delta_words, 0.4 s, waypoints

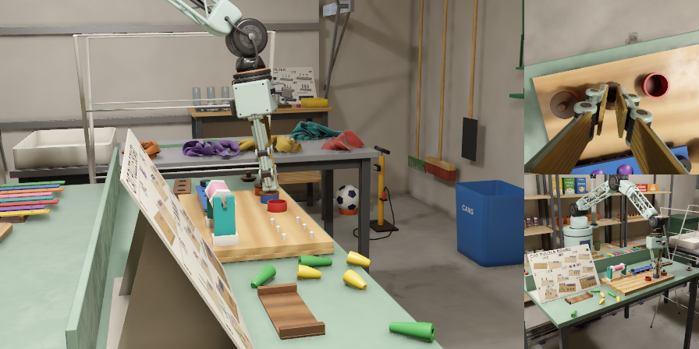R 11 316 1453, 14 99 -2, -15 0 -99, 13. Base. Camera 396, 0 20 98, 100 2 0

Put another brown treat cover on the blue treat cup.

R right 0 open 10 B500500500
